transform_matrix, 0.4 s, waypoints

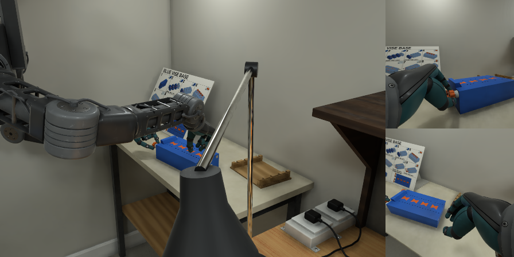R 609 -184 144, -14 35 -93, 93 36 0, 20, tips 15 29 124, 24 64 125, 6 64 125, -10 40 66. L 532 102 54, 65 -41 -65, -76 -34 -55, 8, tips 15 -30 124, 15 -61 125, 7 -45 63, -11 -43 56. Base. Camera 271 -1178 595, 29 89 -34, 95 -31 0
right matrix: -0.335 0.932 -0.137 0.609 0.863 0.362 0.351 -0.184 0.377 -0.001 -0.926 0.144; gripper: 0.020; thumb: 0.015 0.029 0.124; index: 0.024 0.064 0.125; middle: 0.006 0.064 0.125; ring: -0.010 0.040 0.066
left matrix: 0.000 -0.764 0.645 0.532 -0.845 -0.345 -0.408 0.102 0.534 -0.546 -0.646 0.054; gripper: 0.008; thumb: 0.015 -0.030 0.124; index: 0.015 -0.061 0.125; middle: 0.007 -0.045 0.063; ring: -0.011 -0.043 0.056
base: 0.000 0.000 0.000

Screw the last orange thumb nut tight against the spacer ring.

right gripper: 0.021
left matrix: 0.001 -0.764 0.646 0.532 -0.845 -0.345 -0.408 0.102 0.534 -0.545 -0.646 0.054; gripper: 0.014; thumb: 0.015 -0.026 0.124; index: 0.015 -0.066 0.125; ring: -0.010 -0.043 0.056
